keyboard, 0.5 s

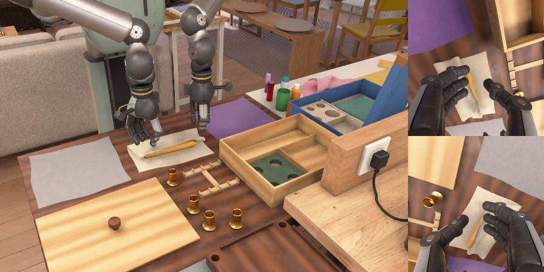R -165 600 895, 1 100 0, -81 1 59, 24, tips 0 -22 145, 23 20 146, 0 20 147, -23 20 147. L -6 598 986, 0 100 -1, 13 -1 -99, 25, tips 0 22 145, 23 -19 147, 0 -20 147, -23 -20 146. Base. Camera 1505, 0 55 84, 100 0 0

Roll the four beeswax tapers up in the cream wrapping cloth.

R> a1 r2 s2 q2 L> d2 r2 w1 e1
